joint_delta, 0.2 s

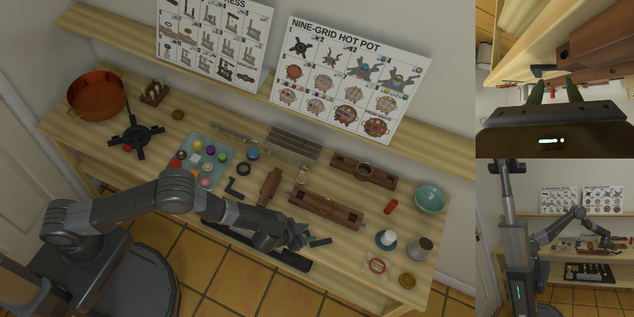R joints 63 68 53 66 19 101, 457 -701 43, 61 -53 -59, 65 76 -1, 42. Torso joints 441. Base. Camera -104 -689 1336, 48 24 -85, 44 -90 0

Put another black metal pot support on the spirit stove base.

R509511493500446548500 B500500500
